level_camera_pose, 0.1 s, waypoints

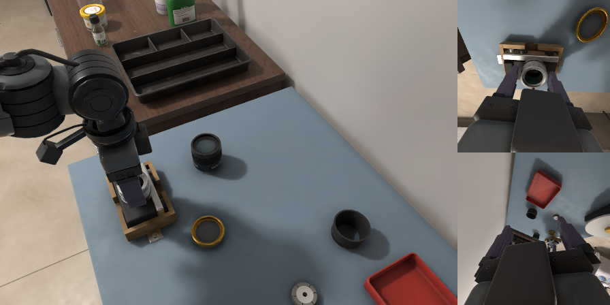R 308 334 94, -18 85 50, -48 37 -80, 94. L -171 480 346, 0 100 -1, 33 -1 -94, 62. Base. Camera 552, -1 76 65, 100 1 0
R577584274482585550452537420094 L457620337500600499533499406062 B500500500

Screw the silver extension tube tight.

R577583274 L457620336500600500594500466062
